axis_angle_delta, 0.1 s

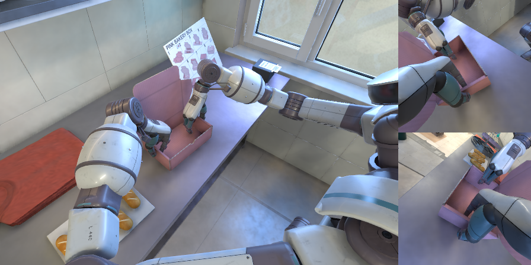R 731 8 29, 2 -13 -99, -8 99 -13, 28, tips 22 26 153, 21 95 155, 8 54 93. L 713 230 52, -1 16 -99, -7 99 16, 5, tips 22 -39 152, 24 -75 154, 9 -54 85. Camera 238 505 738, 47 -49 -73, -69 -72 4

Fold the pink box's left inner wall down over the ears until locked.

right position: 0.1 -0.2 -1.5; rotation: -1.00 0.05 -0.05 2.2; gripper: 3.2; thumb: 0.0 0.0 0.0; index: -0.1 0.7 0.0; middle: 0.0 0.1 0.1
left position: 0.1 0.3 -0.1; rotation: -1.00 -0.06 0.00 7.1; gripper: 0.0; thumb: 0.2 -1.5 -0.5; index: 0.3 1.8 -0.6; middle: 0.0 0.0 -0.1
